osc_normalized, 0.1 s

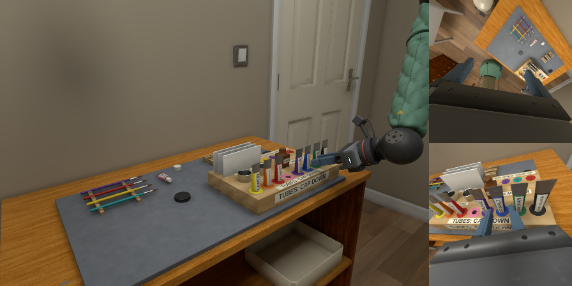R 402 -503 96, 88 -24 -40, -27 -96 -1, 34. L 840 -36 625, 0 0 -100, 0 -100 0, 110. Camera 327 302 403, 44 -84 -31, -89 -45 -3

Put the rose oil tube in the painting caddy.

[0.019, 0.014, 0.123, 0.006, 0.026, -0.007, 0.38, -0.002, 0.000, 0.001, 0.000, 0.000, 0.000, -1.00]
